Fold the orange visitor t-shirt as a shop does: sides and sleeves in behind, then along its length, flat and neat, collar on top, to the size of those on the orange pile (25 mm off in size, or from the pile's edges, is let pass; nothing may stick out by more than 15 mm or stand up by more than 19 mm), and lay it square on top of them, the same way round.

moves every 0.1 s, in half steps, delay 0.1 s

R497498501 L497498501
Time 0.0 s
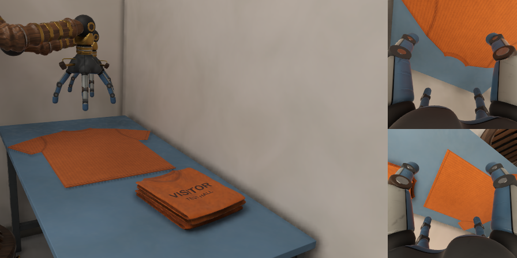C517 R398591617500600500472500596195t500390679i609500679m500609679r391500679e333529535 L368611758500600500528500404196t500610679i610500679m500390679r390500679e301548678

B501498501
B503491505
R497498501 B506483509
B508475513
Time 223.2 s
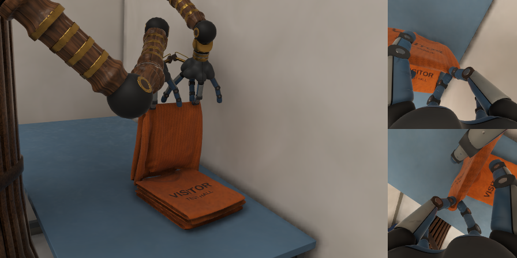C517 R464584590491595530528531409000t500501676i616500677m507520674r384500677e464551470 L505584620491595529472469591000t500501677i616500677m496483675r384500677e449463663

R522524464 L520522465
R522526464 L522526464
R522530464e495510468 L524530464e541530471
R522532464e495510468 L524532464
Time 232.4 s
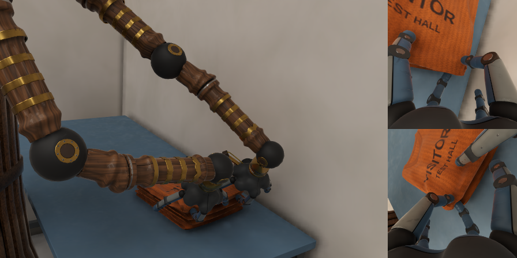C517 R509650526481574564522567429008t500491676i616500677m501518677r384500677e436572428 L550650556481576562478435573040t500542679i616500677m500483679r384500677e481537541

Rt500489500
Rt500489500
Rt500488500
Rt500486501
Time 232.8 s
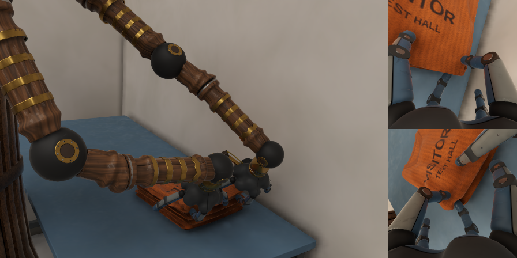C517 R509650526481574564522567429024t500477676i616500677m500520679r384500677e436572428 L550650556481576562478435573040t500542679i616500677m500483679r384500677e481537541

Rt500483502
Rt500483503
Rt500489502
hold
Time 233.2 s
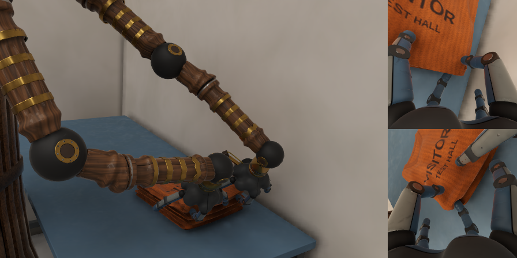C517 R509650526481574564522567429044t500457679i616500677m500520679r384500677e436572428 L550650556481576562478435573040t500542679i616500677m500483679r384500677e481537541

hold
R497500501
R497500503
hold
hold
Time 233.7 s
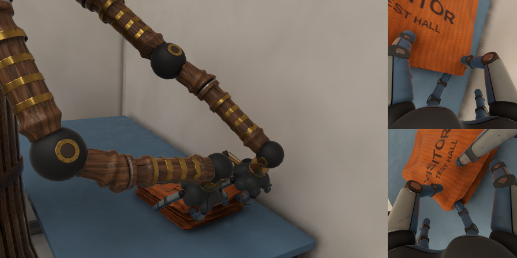C517 R509650527481574564522567429045t500455679i616500677m500520679r384500677e436572428 L550650556481576562478435573040t500542679i616500677m500483679r384500677e481537541

hold
R505498493496500499500 L494492498494500500500e518488526
R512496485493500497500 L498490493490500498500e533472553
R513494483490500498500 L503488493489500496500
R510492485490500498500 L501488492489500496500
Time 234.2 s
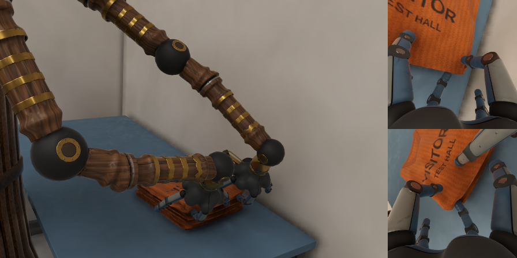C517 R510650525482576562522565427045t500455679i616500677m500520679r384500677e437572427 L550649555482578560477438575040t500542679i616500677m500483679r384500677e485533548

R509490486493500497500 L501488492490500498500
R508490486493500497500 L498488493490498498500
R502488488491500496500 L498486495490498498500
R500488494491500496500 L499484497490500498500
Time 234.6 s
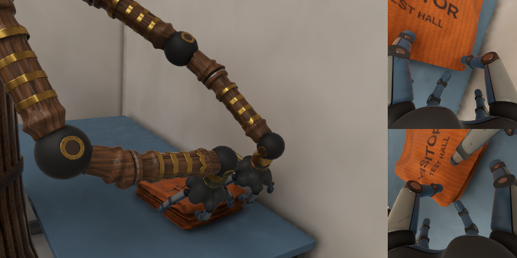C517 R513648521483581556523559422045t500455679i616500677m500520679r384500677e439570425 L552648553484583553475445580040t500542679i616500677m500483679r384500677e491526561

R499484497493498497500 L496482499492500499500
R496480499492498499500e518488492 L495478502493500497500
R494472498490500498500e517488489 L493472502493500497500
R494468498491500496500 L493468502494498500500
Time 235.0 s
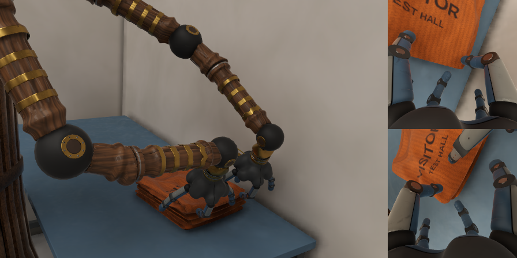C517 R513644520484585550525553419045t500455679i616500677m500520679r384500677e440569423 L551644552486587548475450583040t500542679i616500677m500483679r384500677e494521572

R493464495493498497500 L496462500494498500500
R493464495492498499500 L494462500494500500500
R493464495492498499500 L495462502494500498500
R491466496493498497500 L495466502494500500500
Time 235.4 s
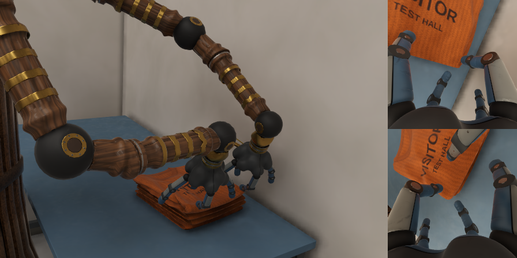C517 R512637519486588545526547416045t500455679i616500677m500520679r384500677e441568421 L551636552487589544474454585040t500542679i616500677m500483679r384500677e495515582

R489470496493498497500 L495468502494500500500e505478521
R488472498492498499500 L491472501494498500500
R486472497492498499500e517486494 L492472505493498497500
R483472500493498497500e515488493 L489474507492500499500
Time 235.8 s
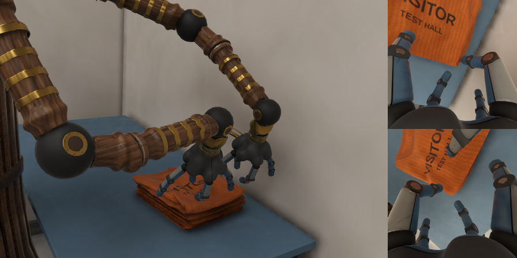C517 R511631518487591540528542414045t500455679i616500677m500520679r384500677e442567420 L550630552488591540473458587040t500542679i616500677m500483679r384500677e496510587

R480474501493498497500 L488472510494500500500
R478474500492496499500 L486472510494500498500
R474474501494496500500 L485474511494500498500
R471474504494496498500 L484474515494500500500
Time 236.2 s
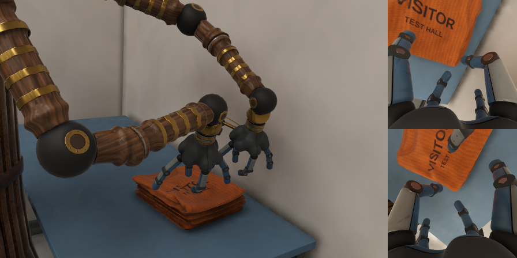C517 R507624518488594533531535412045t500455679i616500677m500520679r384500677e443566419 L548624554490593535473464589040t500542679i616500677m500483679r384500677e495505599

R469476503493496497500 L481474516492500499500
R468476505492496499500 L478474517492498499500
R466476506492494499500e513492501 L478476519494498500500e490482537
R463476507493494497500e511492498 L478476519494500500500
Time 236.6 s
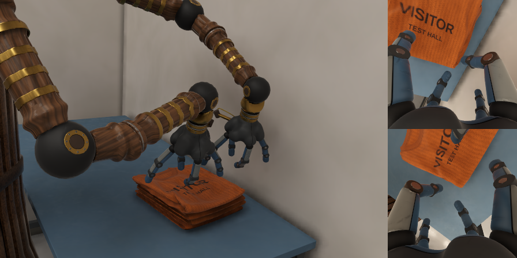C517 R500619519489595528534530411045t500455679i616500677m500520679r384500677e443566418 L544619558491595529472469591040t500542679i616500677m500483679r384500677e492500610

R461476507494494498500 L475476520492500499500
R459476506494494498500 L474476522493500497500
R455478506493494497500 L474476524494500498500
R454478508492494499500 L471478525494500500500
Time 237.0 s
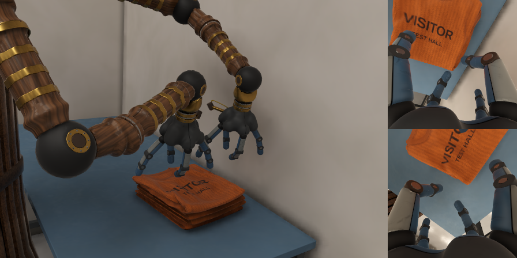C517 R492614521491597523539525411045t500455679i616500677m500520679r384500677e442566419 L539614563493597524472475593040t500542679i616500677m500483679r384500677e488496622

R452480509494494500500e509496505 L471478525492500499500
R452480509494494498500e507496503 L470478527492500499500
R450480509494492498500e506500507 L470480527494500500500
R452482509494492498500e505500510 L471482525494500500500
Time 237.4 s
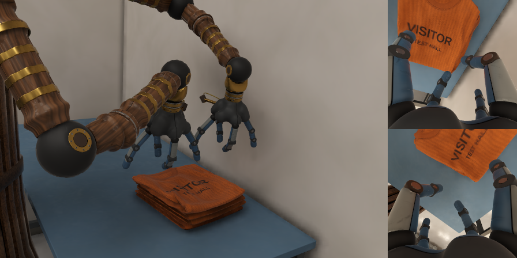C517 R481610523492598518543520412045t500455679i616500677m500520679r384500677e443566420 L533609569494598519472481594040t500542679i616500677m500483679r384500677e481493633

R471488504e505500508 L480488514
R487496499e505498504 L492494503498498499500
hold
hold
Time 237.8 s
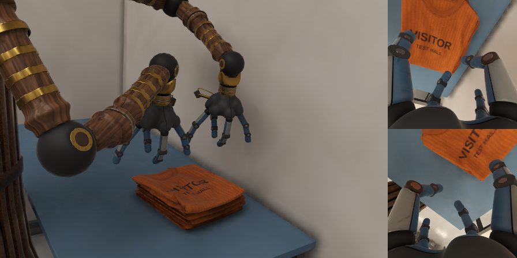C517 R476608524492598515546517413045t500455679i616500677m500520679r384500677e443567420 L529607572495599516471484594040t500542679i616500677m500483679r384500677e478492637

hold
hold
R487500512498494499500 L487498518496502500500
R477504526496490499500 L477500538490502503500e468496539
